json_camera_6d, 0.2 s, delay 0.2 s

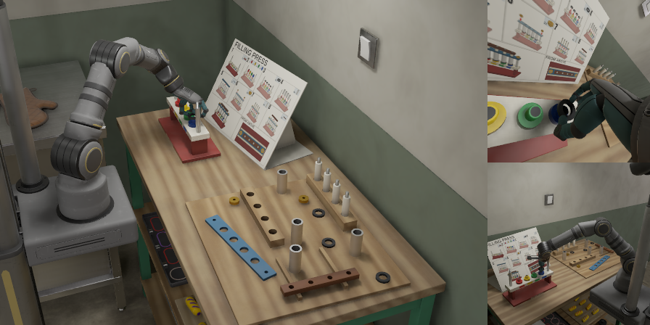R -160 -143 2018, 2 81 58, 95 18 -27, 19, tips 14 17 91, 14 60 91, 5 37 53. Base. Camera 1085, 0 -84 -54
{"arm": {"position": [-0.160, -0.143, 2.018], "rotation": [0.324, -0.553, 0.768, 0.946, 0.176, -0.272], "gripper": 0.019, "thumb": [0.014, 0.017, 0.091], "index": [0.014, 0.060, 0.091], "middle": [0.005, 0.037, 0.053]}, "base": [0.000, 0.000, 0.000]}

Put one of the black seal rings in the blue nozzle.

{"arm": {"position": [-0.160, -0.137, 2.022], "rotation": [0.324, -0.554, 0.767, 0.946, 0.176, -0.272], "gripper": 0.004, "thumb": [0.014, 0.031, 0.086], "index": [0.016, 0.046, 0.086], "middle": [0.005, 0.037, 0.054]}, "base": [0.000, 0.000, 0.000]}
